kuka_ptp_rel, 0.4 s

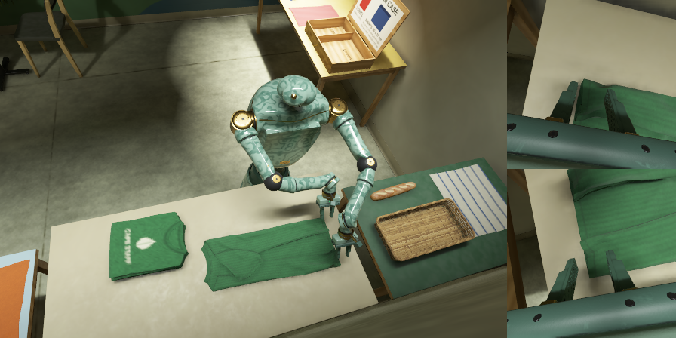R joints 79 -12 -96 75 74 -103 -55, 487 134 905, 52 -2 -85, -2 -100 1, 42. L joints 85 18 -96 60 -138 64 36, 695 138 910, 53 -2 -85, -2 -100 0, 40. Torso joints 341. Base. Camera 924 -471 2293, -48 18 -86, 23 97 8

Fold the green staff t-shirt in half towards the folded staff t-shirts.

R: PTP_REL {A1 -2.97, A2 -1.24, A3 -2.03, A4 -4.52, A5 -4.18, A6 4.80, A7 -2.40}
R: GRIP(44.6)
L: PTP_REL {A1 -3.32, A2 -1.50, A3 0.11, A4 -3.32, A5 -0.96, A6 -3.32, A7 0.94}
L: GRIP(42.5)
